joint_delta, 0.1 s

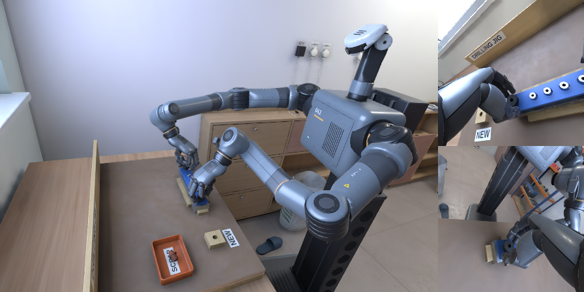R joints 73 36 -63 55 114 -104 -114, 599 -149 103, 1 3 -100, -86 51 1, 30, tips 17 24 123, 26 71 124, 6 70 124, -13 40 66. L joints 57 37 -68 110 31 -100 103, 564 35 103, -1 -2 -100, -90 -43 2, 31, tips 17 -23 123, 26 -71 125, 6 -71 124, -13 -40 67. Torso joints 693. Base. Camera 711 678 637, -25 -85 -46, -97 22 12

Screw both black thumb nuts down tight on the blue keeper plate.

R519462485458471449419493t500504500i500496500m500495500r500500501 L506460504466501429570492t500496500i500504500m500505500r500500501 B500500500
